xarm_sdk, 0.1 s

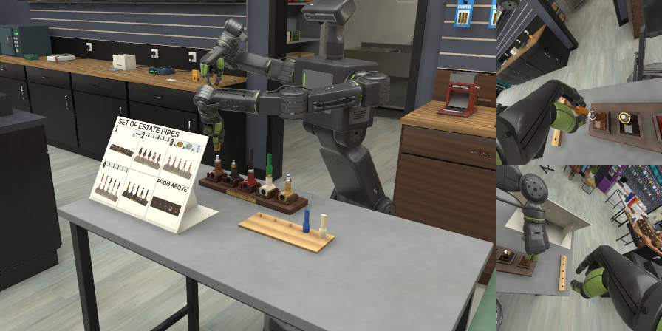R 382 -277 352, 0 0 -100, 100 0 0, 6, tips 15 32 124, 15 62 125, 7 44 74, -10 40 66, -21 39 59. L 451 -135 154, -1 -1 -100, 66 75 -1, 11, tips 15 -34 124, 24 -59 125, 7 -61 125, -10 -43 56, -22 -42 51. Base. Camera 1250 1250 642, -53 -78 -34, -83 56 1
right.set_servo_cartesian([382.4, -277.3, 352.5, -179.8, 0.1, 89.9])
right.set_gripper_position(53)
right.move_thumb(15.4, 32.0, 124.1)
right.move_index(15.3, 62.3, 125.3)
right.move_middle(6.6, 43.7, 74.2)
right.move_ring(-9.6, 39.8, 66.1)
right.move_little(-21.2, 39.3, 59.3)
left.set_servo_cartesian([450.6, -135.3, 153.7, -179.3, 0.0, 138.4])
left.set_gripper_position(97)
left.move_thumb(15.2, -33.6, 123.6)
left.move_index(23.8, -58.5, 124.6)
left.move_middle(6.6, -60.6, 124.7)
left.move_ring(-10.1, -42.8, 56.0)
left.move_little(-21.9, -41.9, 51.0)
base.move(0.0, 0.0, 0.0)

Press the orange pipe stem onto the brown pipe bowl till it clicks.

right.set_servo_cartesian([382.2, -277.7, 352.2, -179.9, 0.1, 89.9])
right.set_gripper_position(50)
right.move_thumb(15.4, 31.5, 124.0)
right.move_index(15.3, 62.5, 125.5)
right.move_middle(6.5, 43.8, 74.4)
right.move_ring(-9.7, 39.7, 66.0)
right.move_little(-21.4, 39.7, 58.9)
left.set_servo_cartesian([450.2, -135.6, 142.7, -179.3, 0.2, 138.4])
left.set_gripper_position(0)
left.move_thumb(15.7, -51.9, 116.7)
left.move_index(22.6, -51.1, 121.9)
left.move_middle(6.0, -49.6, 119.7)
left.move_ring(-10.4, -42.2, 56.2)
left.move_little(-21.2, -41.1, 51.6)
base.move(0.0, -0.2, 0.0)
